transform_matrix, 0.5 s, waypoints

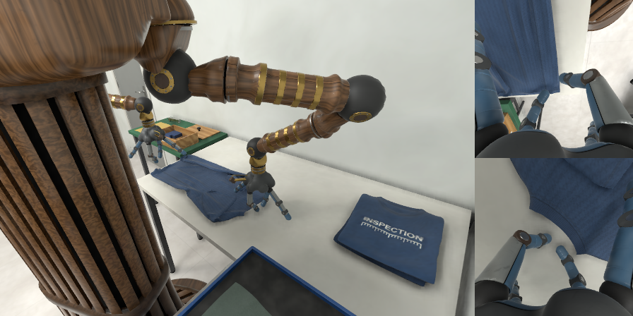R 366 -368 20, 0 0 -100, 90 -44 0, 20, tips 0 -20 179, 146 0 157, 0 20 179, -146 0 158. L 483 210 148, 0 0 -100, -96 -27 0, 36, tips 0 28 179, 146 0 157, 0 -28 179, -146 0 158. Base. Camera -422 -579 694, 83 31 -47, 31 -95 -8
right matrix: 0.445 0.896 0.001 0.366 0.896 -0.445 -0.001 -0.368 0.000 0.001 -1.000 0.020; gripper: 0.020; thumb: 0.000 -0.020 0.179; index: 0.146 0.000 0.157; middle: 0.000 0.020 0.179; ring: -0.146 0.000 0.158
left matrix: 0.271 -0.963 -0.001 0.483 -0.963 -0.271 -0.002 0.210 0.001 0.001 -1.000 0.148; gripper: 0.036; thumb: 0.000 0.028 0.179; index: 0.146 0.000 0.157; middle: 0.000 -0.028 0.179; ring: -0.146 0.000 0.158
base: 0.000 0.000 0.000

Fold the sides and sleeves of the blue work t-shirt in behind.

right matrix: 0.445 0.895 0.002 0.378 0.895 -0.445 -0.006 -0.338 -0.005 0.004 -1.000 0.035; gripper: 0.021; middle: 0.000 0.019 0.179
left matrix: 0.275 -0.961 0.000 0.483 -0.961 -0.275 -0.003 0.211 0.003 0.001 -1.000 0.148
